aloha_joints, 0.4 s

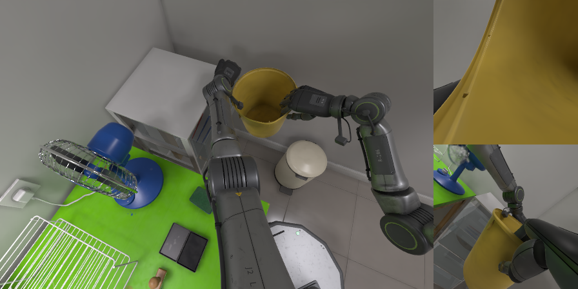R joints 8 -6 114 -157 72 137, 604 -112 940, 36 9 -93, 68 66 32, 0, tips 16 44 148, 27 63 149, 5 60 148, -15 61 145, -33 70 130. L joints 50 -4 34 39 -26 -70, 883 2 883, 51 0 -86, -53 78 -32, 9, tips 18 -37 147, 18 -74 149, 8 -53 74, -12 -51 67, -26 -50 61. Torso joints 867. Camera 323 241 1542, 40 -12 -91, -37 -93 -4
[0.868, -0.069, 0.597, 0.687, -0.453, -1.213, 0.08, 0.018, -0.037, 0.147, 0.018, -0.074, 0.149, 0.008, -0.053, 0.074, -0.012, -0.051, 0.067, -0.026, -0.050, 0.061, 0.140, -0.104, 1.984, -2.740, 1.252, 2.390, 0.00, 0.016, 0.044, 0.148, 0.027, 0.063, 0.149, 0.005, 0.060, 0.148, -0.015, 0.061, 0.145, -0.033, 0.070, 0.130, 0.867]

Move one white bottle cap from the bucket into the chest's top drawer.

[0.860, -0.069, 0.600, 0.720, -0.443, -1.253, 0.00, 0.019, -0.047, 0.145, 0.020, -0.063, 0.146, 0.008, -0.053, 0.075, -0.012, -0.051, 0.067, -0.026, -0.050, 0.062, 0.131, -0.098, 1.990, -2.712, 1.228, 2.384, 0.00, 0.012, 0.077, 0.134, 0.024, 0.048, 0.142, 0.005, 0.058, 0.146, -0.015, 0.058, 0.143, -0.033, 0.065, 0.129, 0.867]
